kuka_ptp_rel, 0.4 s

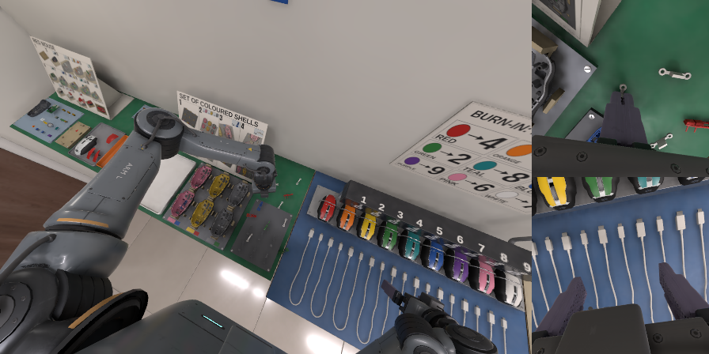R joints -16 -8 28 139 38 -106 -64, 296 -403 147, 34 0 -94, 0 -100 0, 94. L joints 78 26 -115 90 -60 -10 3, 449 144 18, 0 0 -100, 49 -87 0, 2. Torso joints 503. Base. Head 25 66. Camera 214 25 793, 37 17 -91, 42 -91 0

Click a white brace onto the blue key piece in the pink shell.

L: PTP_REL {A1 1.72, A2 1.00, A3 1.01, A4 2.48, A5 -2.00, A6 0.44, A7 1.34}
L: GRIP(0.0)
